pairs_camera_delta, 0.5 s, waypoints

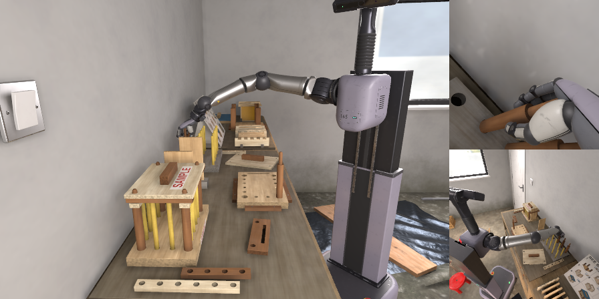R -185 -40 1386, 2 96 28, -100 1 5, 19, tips 13 23 105, 20 55 105, 5 55 105, -9 34 55. Base. Camera 483, -2 -96 -28

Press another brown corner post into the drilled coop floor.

position x=+0 y=+0 z=+0 rotation rx=+0.3 ry=-0.1 rz=+0.5 grip=-17 thumb thumb_x=+0 thumb_y=+8 thumb_z=-2 index index_x=+0 index_y=-2 index_z=+0 middle middle_x=+0 middle_y=-2 middle_z=+0 ring ring_x=+0 ring_y=+0 ring_z=-2
